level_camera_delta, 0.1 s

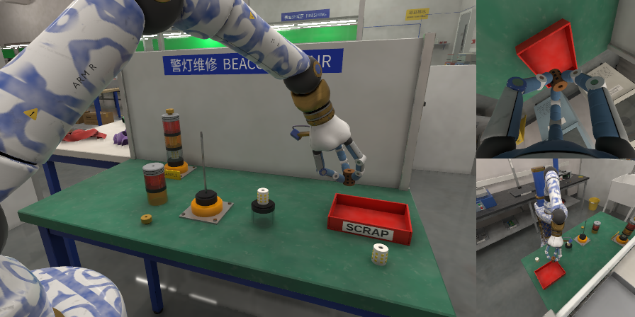R 238 259 611, 45 89 8, 87 -46 18, 20, tips 0 -14 146, 17 10 147, -18 10 147. Base. Camera 389, -1 33 94, 100 3 0

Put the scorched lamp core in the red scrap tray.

R544526491500516500485t500505498i486496494m514495494 B500500500
